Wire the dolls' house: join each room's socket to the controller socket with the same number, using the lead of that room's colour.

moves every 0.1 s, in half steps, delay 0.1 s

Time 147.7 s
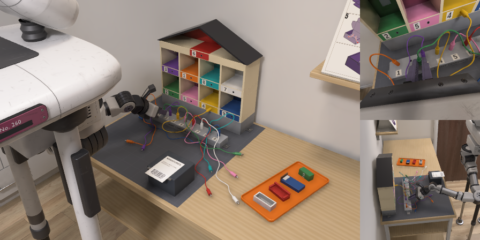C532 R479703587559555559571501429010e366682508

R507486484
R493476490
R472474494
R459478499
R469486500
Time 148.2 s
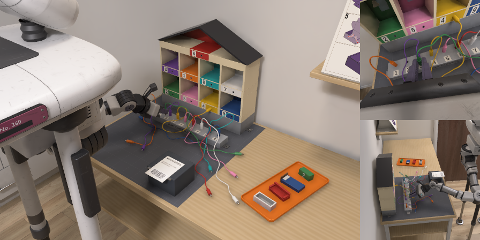C532 R479699583559555559571501429010e365681507

hold
hold
hold
R483502525
R467506549
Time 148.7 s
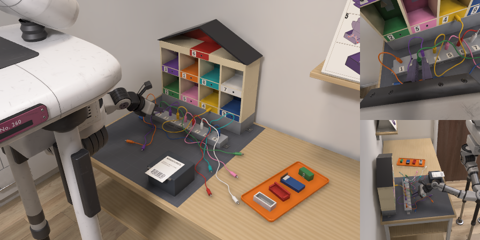C532 R475697583559555559571501429010e363679505

R463510559e492470508
R470514552
R482518535
R493522518
R499518507
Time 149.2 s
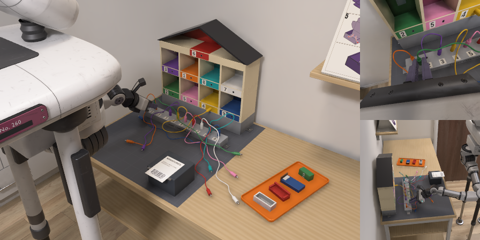C532 R468700596559555559570501429010e362674507

R500514503
R500510500
R500508500
hold
hold
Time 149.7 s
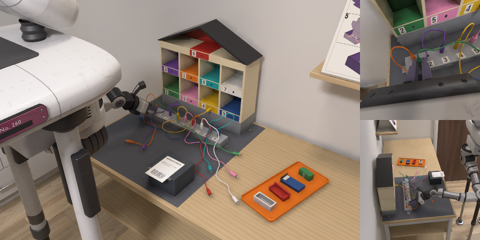C532 R468704597559555559571501429010e362676507

R500502500
R500504500
hold
R500506500
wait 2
R501502499
R503500497
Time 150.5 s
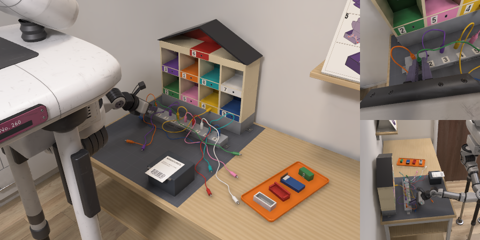C532 R468704597559555560571501429010e362677506

R508500494
R514500489
R517500486
R518500484
R521500484
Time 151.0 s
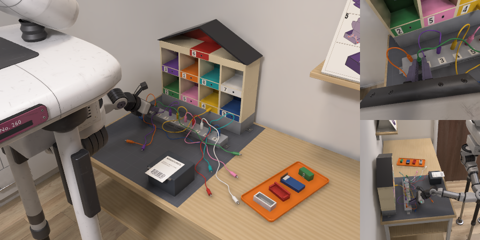C532 R471704594559555559571501429010e363678507

R524500482
R525500480
R527500479
R524500479
R523500477
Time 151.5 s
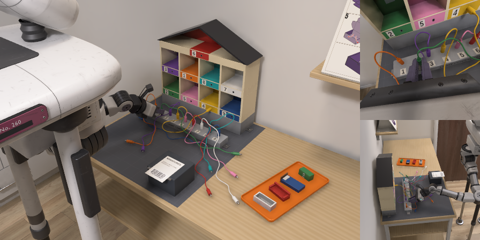C532 R477704589559555559571501429010e366682507

R520500480
R517498483
R506486486e497490503
R492474489
R475470491
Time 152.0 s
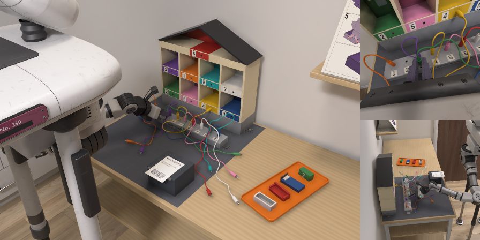C532 R481703585559555559571501429010e367684508

R465476493
R473486496
R489494497
hold
hold
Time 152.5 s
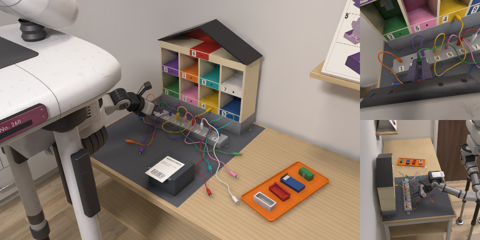C532 R475698583559555559571501429010e363679505

R504500530
R508502559
R508508565
R506516554
R503520534
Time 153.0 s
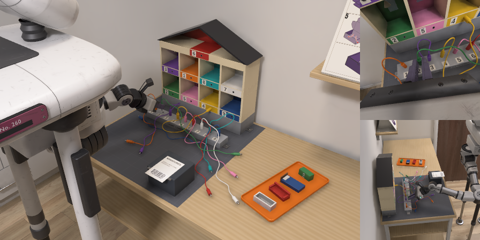C532 R477698592559556559570501429010e366677510

R501520516
R501518504
R500514500
R500512500
R500512500
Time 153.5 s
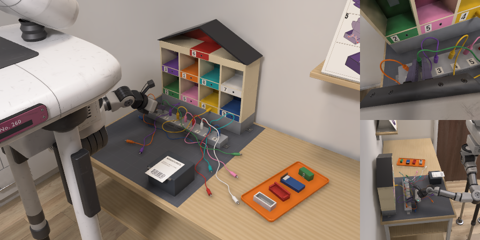C532 R477703597559555559571501429010e368680511

R500512500
R500514500
R500512500
hold
hold
